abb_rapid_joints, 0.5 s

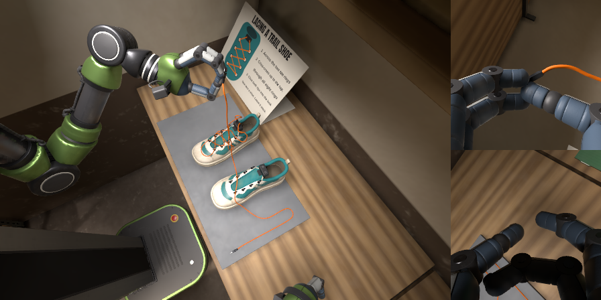R joints 21 -17 128 38 -59 100, 495 -330 243, 55 -29 -78, -69 -69 -23, 0, tips 0 -11 146, 12 18 146, -12 -21 97. L joints 16 -10 140 55 -88 -27, 504 139 485, 78 -58 24, 2 -35 -94, 0, tips 0 4 129, 12 -6 132, -12 -2 130. Torso joints 743. Base. Camera 361 -136 800, 19 37 -91, 89 -45 0
T_ROB_R: MoveAbsJ [21.2,-17.0,127.7,37.6,-58.6,100.0], vmax, fine, tool0;
T_ROB_R: g_MoveTo 0.0;
T_ROB_R: Set_thumb [0.0,-10.6,145.7];
T_ROB_R: Set_index [11.5,18.0,146.2];
T_ROB_R: Set_middle [-11.5,-21.5,97.4];
T_ROB_L: MoveAbsJ [16.5,-10.3,140.1,54.6,-87.9,-27.4], vmax, fine, tool0;
T_ROB_L: g_MoveTo 0.0;
T_ROB_L: Set_thumb [0.0,4.3,128.7];
T_ROB_L: Set_index [11.5,-6.0,131.7];
T_ROB_L: Set_middle [-11.5,-2.4,129.9];
Set_torso [743.1];
Set_base [0.0,0.0,0.0];

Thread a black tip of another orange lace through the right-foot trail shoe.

T_ROB_R: Set_thumb [0.0,-11.4,145.6];
T_ROB_R: Set_index [11.5,18.1,146.1];
T_ROB_R: Set_middle [-11.5,-22.0,97.1];
T_ROB_L: MoveAbsJ [-11.3,-16.6,141.8,33.5,-60.5,-33.4], vmax, fine, tool0;
T_ROB_L: g_MoveTo 0.4;
T_ROB_L: Set_thumb [0.0,-1.6,124.8];
T_ROB_L: Set_index [11.5,0.9,127.7];
T_ROB_L: Set_middle [-11.5,0.9,127.9];
Set_base [0.0,-0.1,0.0];
